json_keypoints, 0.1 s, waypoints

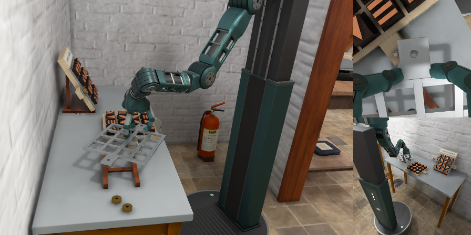R 523 25 88, -9 -9 -99, -15 99 -8, 58, tips 0 -20 152, 28 16 152, -51 30 153. Base. Camera 965 1029 637, -48 -78 -41, -87 48 9
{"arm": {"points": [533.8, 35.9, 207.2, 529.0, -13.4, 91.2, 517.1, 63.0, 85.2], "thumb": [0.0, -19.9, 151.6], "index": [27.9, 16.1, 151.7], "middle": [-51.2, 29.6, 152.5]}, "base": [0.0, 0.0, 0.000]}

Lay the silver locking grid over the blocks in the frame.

{"arm": {"points": [523.4, -6.8, 210.3, 521.0, -48.7, 93.6, 506.6, 12.3, 88.9], "thumb": [1.0, 8.2, 134.6], "index": [-7.1, -8.9, 127.7], "middle": [-10.7, 5.6, 142.5]}, "base": [0.1, 0.0, 0.001]}
